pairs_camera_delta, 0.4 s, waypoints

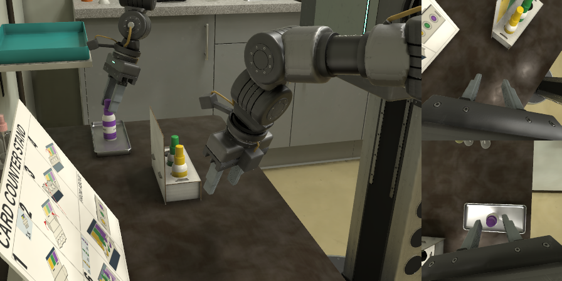R -257 -92 1331, -34 92 21, -49 -36 79, 45. L 20 75 951, -28 70 66, 77 -25 59, 45. Camera 1315, 2 -91 -41

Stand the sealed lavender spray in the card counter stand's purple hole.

R: position x=-4 y=+14 z=+3 rotation rx=-0.1 ry=-0.1 rz=+0.0 | L: position x=+0 y=+0 z=+0
